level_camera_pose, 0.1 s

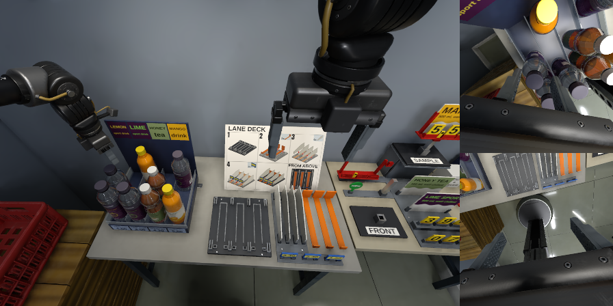R 130 245 234, 0 100 0, 100 0 -5, 110. L -407 535 483, 4 100 5, 72 1 -70, 50. Camera 783, 0 73 68, 100 0 0
R532561308500600500600500495110 L398634371504600505572501430050

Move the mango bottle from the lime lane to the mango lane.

R533561309 L407635382504599512594500466050
